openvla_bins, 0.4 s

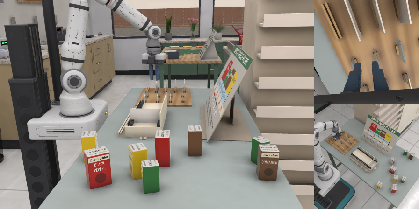R -12 -134 1492, 3 96 29, 95 7 -31, 18. Base. Camera 418, -2 -95 -30

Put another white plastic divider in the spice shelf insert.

133 119 183 125 90 117 42 128 128 128
